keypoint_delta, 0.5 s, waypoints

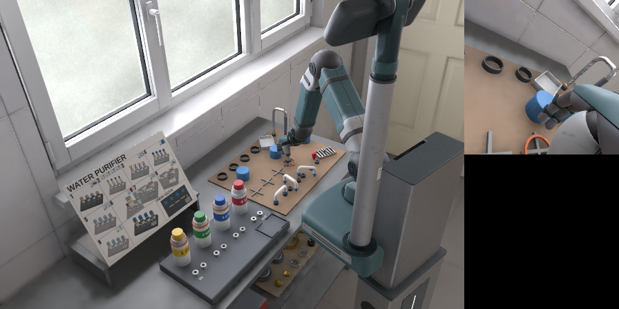R 152 1101 1540, -7 100 2, -24 -4 97, 67, tips 15 5 124, 21 88 125, 4 88 125. Base. Camera 1166, -4 57 82, 100 6 0

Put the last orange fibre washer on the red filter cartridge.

R523514527494500497503499507t500499500i500500500m500500500 B500500500
